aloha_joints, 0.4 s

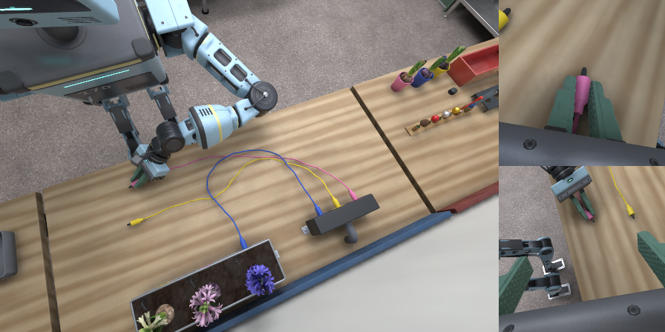R joints 98 67 -21 117 -51 93 -21, 390 -257 1109, 7 74 -67, 99 -13 -3, 110. L joints 97 37 -82 128 -125 45 19, 418 -36 840, 21 -77 -60, -96 -26 0, 15. Torso joints 327. Base. Camera 721 192 1562, -28 18 -94, 39 92 6
[1.697, 0.648, -1.430, 2.227, -2.187, 0.784, 0.330, 0.13, 1.706, 1.164, -0.364, 2.040, -0.890, 1.620, -0.363, 1.00, 0.327, 0.000, 0.000, 0.000]

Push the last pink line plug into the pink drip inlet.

[1.730, 0.675, -1.337, 2.196, -2.271, 0.898, 0.541, 0.00, 1.713, 1.162, -0.364, 2.037, -0.889, 1.623, -0.361, 1.00, 0.326, 0.000, 0.000, 0.000]
